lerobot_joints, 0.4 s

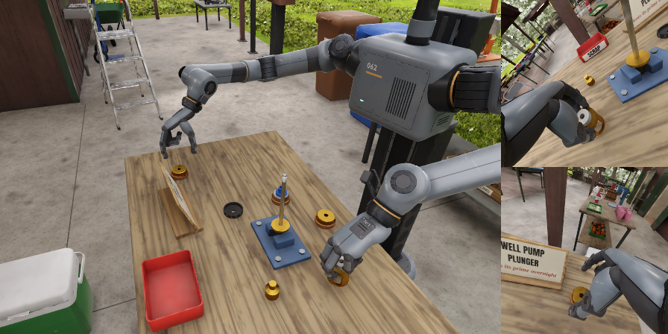R joints 40 60 -26 79 -119 62 -136, 685 -290 100, 8 34 -94, 93 -36 -5, 47, tips 17 3 124, 27 89 125, 6 44 75, -13 40 67. L joints 97 91 -123 127 42 -36 78, 548 269 66, -1 0 -100, -100 8 1, 38, tips 16 -20 123, 26 -75 125, 6 -74 124, -14 -42 56. Torso joints 602. Base. Camera 947 520 625, -44 -68 -58, -84 54 1
{"right_j1.pos": 40.1, "right_j2.pos": 60.2, "right_j3.pos": -25.7, "right_j4.pos": 78.6, "right_j5.pos": -118.9, "right_j6.pos": 61.9, "right_j7.pos": -136.5, "right_grip.pos": 49, "right_thumb_x.pos": 16.8, "right_thumb_y.pos": 3.4, "right_thumb_z.pos": 123.9, "right_index_x.pos": 27.4, "right_index_y.pos": 89.5, "right_index_z.pos": 125.3, "right_middle_x.pos": 5.6, "right_middle_y.pos": 43.9, "right_middle_z.pos": 74.9, "right_ring_x.pos": -13.1, "right_ring_y.pos": 40.2, "right_ring_z.pos": 66.9, "left_j1.pos": 97.1, "left_j2.pos": 91.3, "left_j3.pos": -122.9, "left_j4.pos": 127.1, "left_j5.pos": 41.8, "left_j6.pos": -35.8, "left_j7.pos": 77.9, "left_grip.pos": 40, "left_thumb_x.pos": 16.1, "left_thumb_y.pos": -19.8, "left_thumb_z.pos": 123.5, "left_index_x.pos": 26.1, "left_index_y.pos": -74.8, "left_index_z.pos": 124.8, "left_middle_x.pos": 5.6, "left_middle_y.pos": -74.0, "left_middle_z.pos": 124.3, "left_ring_x.pos": -13.5, "left_ring_y.pos": -42.4, "left_ring_z.pos": 56.4, "t1.pos": 602.2, "forward.pos": 0.0, "left.pos": 0.0, "turn_left.pos": 0.0}

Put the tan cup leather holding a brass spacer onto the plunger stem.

{"right_j1.pos": 37.9, "right_j2.pos": 59.1, "right_j3.pos": -26.3, "right_j4.pos": 74.1, "right_j5.pos": -118.0, "right_j6.pos": 57.0, "right_j7.pos": -140.5, "right_grip.pos": 48, "right_thumb_x.pos": 16.6, "right_thumb_y.pos": 2.8, "right_thumb_z.pos": 123.9, "right_index_x.pos": 27.9, "right_index_y.pos": 89.2, "right_index_z.pos": 125.3, "right_middle_x.pos": 5.6, "right_middle_y.pos": 43.4, "right_middle_z.pos": 75.1, "right_ring_x.pos": -13.3, "right_ring_y.pos": 40.2, "right_ring_z.pos": 67.0, "left_j1.pos": 97.2, "left_j2.pos": 91.4, "left_j3.pos": -122.9, "left_j4.pos": 127.1, "left_j5.pos": 41.9, "left_j6.pos": -35.9, "left_j7.pos": 77.8, "left_grip.pos": 24, "left_thumb_x.pos": 18.8, "left_thumb_y.pos": -43.9, "left_thumb_z.pos": 117.4, "left_index_x.pos": 27.1, "left_index_y.pos": -63.8, "left_index_z.pos": 122.8, "left_middle_x.pos": 4.6, "left_middle_y.pos": -61.0, "left_middle_z.pos": 120.3, "left_ring_x.pos": -13.5, "left_ring_y.pos": -42.4, "left_ring_z.pos": 56.4, "t1.pos": 602.3, "forward.pos": 0.1, "left.pos": 0.0, "turn_left.pos": 0.0}
